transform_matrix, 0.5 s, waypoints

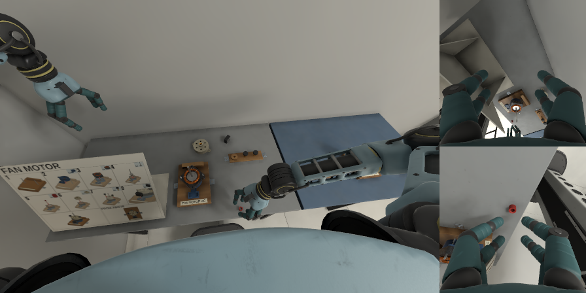R 218 -109 863, -11 41 -91, -97 -24 0, 27, tips 18 -22 131, 19 22 131, -19 22 131, -19 -22 131. L 519 369 1110, 0 0 -100, 85 -53 0, 78, tips 19 47 131, 19 -47 131, -19 -47 131, -19 48 131. Base. Head -8 57. Camera 122 -10 1453, 53 -7 -84, -14 -99 0
right matrix: 0.220 -0.970 -0.107 0.218 -0.878 -0.245 0.412 -0.109 -0.425 0.003 -0.905 0.863; gripper: 0.027; thumb: 0.018 -0.022 0.131; index: 0.019 0.022 0.131; middle: -0.019 0.022 0.131; ring: -0.019 -0.022 0.131
left matrix: 0.532 0.846 0.000 0.519 0.846 -0.532 -0.002 0.369 -0.002 0.001 -1.000 1.110; gripper: 0.078; thumb: 0.019 0.047 0.131; index: 0.019 -0.047 0.131; middle: -0.019 -0.047 0.131; ring: -0.019 0.048 0.131
base: 0.000 0.000 0.000
head: -0.139 0.998

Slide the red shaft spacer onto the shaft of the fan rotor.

right matrix: 0.218 -0.971 -0.099 0.215 -0.877 -0.239 0.416 -0.096 -0.427 -0.004 -0.904 0.830
left matrix: 0.532 0.847 0.000 0.519 0.847 -0.532 -0.002 0.369 -0.002 0.001 -1.000 1.110; gripper: 0.079; thumb: 0.019 0.048 0.131; index: 0.019 -0.048 0.131; middle: -0.019 -0.048 0.131; ring: -0.019 0.047 0.131
